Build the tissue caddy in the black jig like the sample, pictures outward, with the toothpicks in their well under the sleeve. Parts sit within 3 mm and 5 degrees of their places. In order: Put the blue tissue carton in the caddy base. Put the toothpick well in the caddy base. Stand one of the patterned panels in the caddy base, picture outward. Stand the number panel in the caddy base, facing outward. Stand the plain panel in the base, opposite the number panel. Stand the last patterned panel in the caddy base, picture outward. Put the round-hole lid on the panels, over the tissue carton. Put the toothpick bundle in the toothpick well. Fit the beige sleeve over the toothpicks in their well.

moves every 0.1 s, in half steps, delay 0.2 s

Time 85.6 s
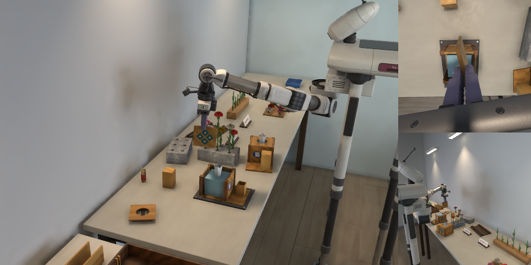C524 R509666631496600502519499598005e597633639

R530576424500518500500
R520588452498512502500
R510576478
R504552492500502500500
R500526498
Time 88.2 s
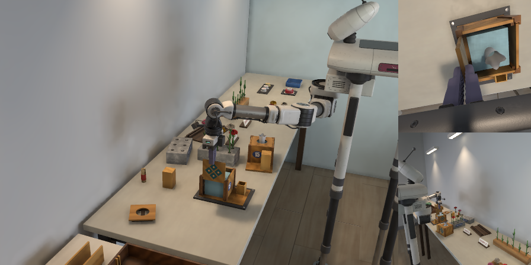C524 R517693611500600501537499593005e605647629

R500518500
R500538500
R500558500
R500562500
R500560500
R500554500
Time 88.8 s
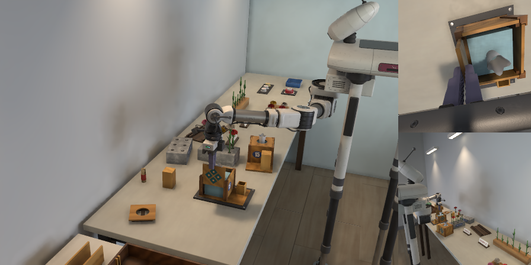C524 R517700611500600501537499593005e605650628

R500542500
R500532500
R500516500
hold
hold
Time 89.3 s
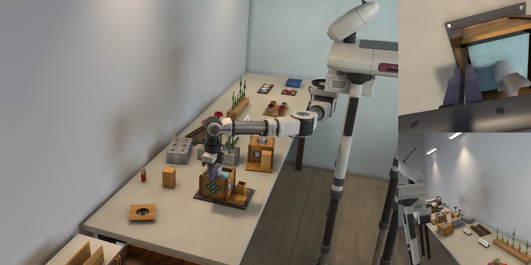C524 R517712611500600501537499593005e606656627

R500502500500500500514
hold
hold
hold
hold
hold
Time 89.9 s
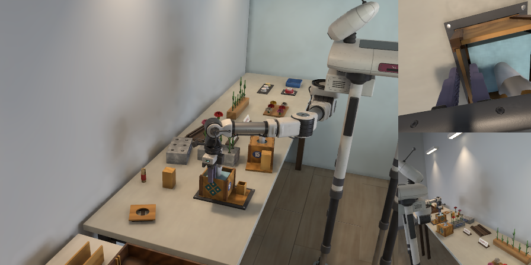C524 R517713611500600501537499593019e606657627

hold
hold
R500480500
R500458500
R500436500
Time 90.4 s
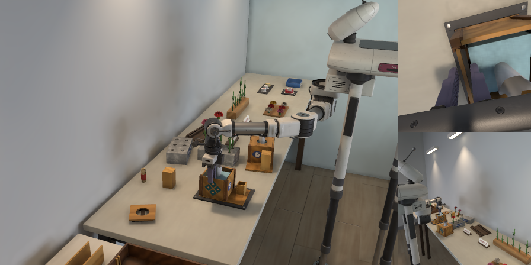C524 R517713611500600501537499593019e606657627

R500428502
R500436500
R500454500
R500478500
R500492500
